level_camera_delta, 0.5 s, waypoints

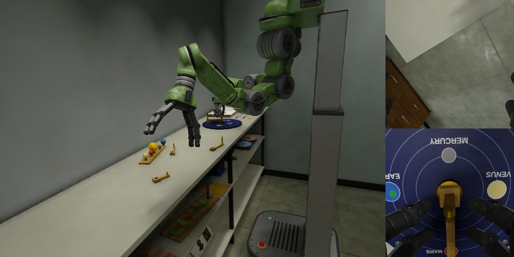R 181 362 1736, 1 100 0, -45 0 -89, 37, tips 18 -26 147, 18 27 147, -18 26 146, -18 -26 147. L -70 191 645, -26 87 -42, 81 44 39, 126, tips 18 74 147, 18 -74 147, -18 -74 147, -18 74 147. Base. Camera 437, -2 25 97, 100 7 0

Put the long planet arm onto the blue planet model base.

R465446443515483506501t500500500i500500500m500500499r500500500 L500500500 B500500500
